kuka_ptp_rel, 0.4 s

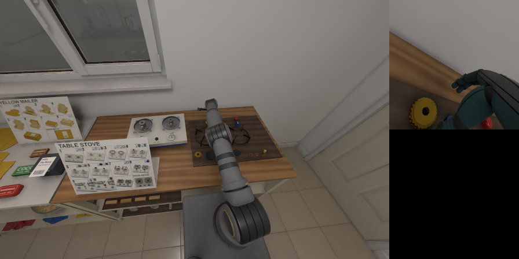R joints -10 70 -25 46 8 32 27, 718 -40 96, 2 -1 -100, 91 -42 2, 72, tips 12 -3 105, 20 81 106, 5 81 106. Torso joints 585. Base. Head -6 49. Camera 18 151 754, 66 -7 -75, -10 -100 0

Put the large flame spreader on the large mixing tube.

PTP_REL {A1 0.90, A2 8.45, A3 -0.51, A4 -6.67, A5 -0.14, A6 -1.54, A7 2.97}
GRIP(71.9)
